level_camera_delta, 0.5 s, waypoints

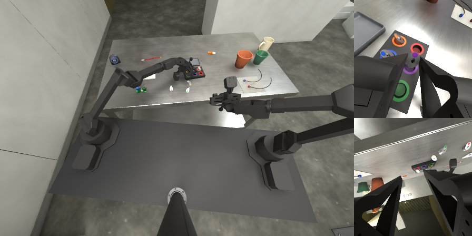R 227 524 435, -13 57 81, -99 -1 -15, 40. L 130 585 706, 72 61 33, 41 0 -91, 21. Camera 638, 0 88 48, 100 0 0

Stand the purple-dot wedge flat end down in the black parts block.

R500500500500500500500 L499509498501500502490
